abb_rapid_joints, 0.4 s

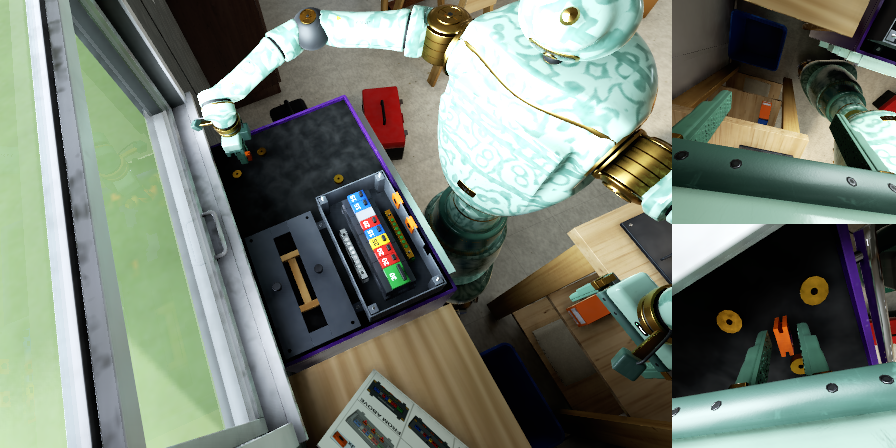R joints 98 54 -106 58 -109 94 4, 545 -495 28, 0 0 -100, -50 -86 0, 30. L joints 148 70 -109 110 -123 150 -32, 348 367 303, -2 0 -100, -23 -97 0, 110. Torso joints 369. Base. Camera 676 194 907, -20 -35 -91, -77 63 -8
T_ROB_R: MoveAbsJ [97.6,54.4,-105.7,57.8,-109.5,93.9,4.4], vmax, fine, tool0;
T_ROB_R: g_MoveTo 30.2;
T_ROB_L: MoveAbsJ [148.0,70.2,-108.7,110.5,-123.2,149.8,-32.0], vmax, fine, tool0;
T_ROB_L: g_MoveTo 110.0;
Set_torso [368.9];
Set_base [0.0,0.0,0.0];

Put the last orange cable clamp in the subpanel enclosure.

T_ROB_R: MoveAbsJ [96.8,54.3,-105.4,57.9,-109.3,93.1,4.8], vmax, fine, tool0;
